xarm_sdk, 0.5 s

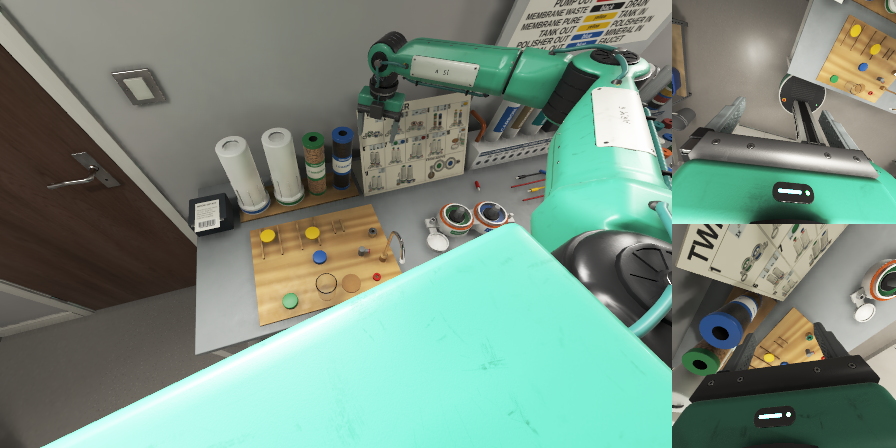R 631 -405 275, -1 0 -100, -74 -67 1, 85. L 403 298 549, 0 0 -100, 0 -100 0, 110. Base. Head -25 57. Camera 118 -31 752, 49 -24 -84, -43 -90 0
right.set_servo_cartesian([630.8, -404.7, 274.7, 179.5, 0.2, -48.1])
right.set_gripper_position(657)
left.set_servo_cartesian([403.0, 298.3, 548.7, -179.9, 0.1, 0.1])
left.set_gripper_position(850)
base.move(0.0, 0.0, 0.0)
head.move(-25.5, 56.7)

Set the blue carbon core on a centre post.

right.set_servo_cartesian([702.4, -343.0, 285.2, 179.6, -0.4, -51.7])
left.set_servo_cartesian([403.6, 299.0, 548.7, -180.0, 0.1, 0.1])
head.move(-25.4, 56.6)
